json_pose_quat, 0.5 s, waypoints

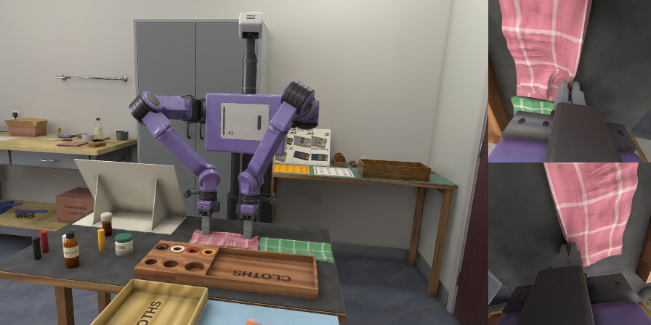R 336 -93 14, 9 0 -100, 100 1 9, 6. L 333 66 14, 8 0 -100, -100 0 -8, 10. Base. Camera 1502 260 533, -96 -18 -20, -19 98 3
{"right": {"position": [0.336, -0.093, 0.014], "rotation": [0.031, 0.704, 0.709, 0.030], "gripper": 0.006}, "left": {"position": [0.333, 0.066, 0.014], "rotation": [0.030, -0.708, 0.705, -0.030], "gripper": 0.010}, "base": [0.000, 0.000, 0.000]}

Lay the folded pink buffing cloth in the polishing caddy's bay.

{"right": {"position": [0.345, -0.093, 0.015], "rotation": [0.033, 0.704, 0.709, 0.030], "gripper": 0.007}, "left": {"position": [0.345, 0.067, 0.014], "rotation": [0.031, -0.708, 0.705, -0.030], "gripper": 0.005}}
